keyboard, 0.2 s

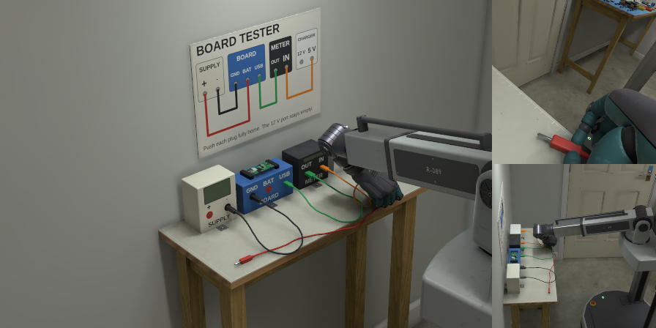R 318 1046 1781, 16 94 29, 82 4 -57, 0, tips 19 37 103, 21 58 103, 6 33 78, -8 29 71, -16 30 61. Base. Camera 1041, -2 46 89, 100 4 0

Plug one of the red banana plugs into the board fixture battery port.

> r8 middle -1 0 -2 ring 0 -1 -2
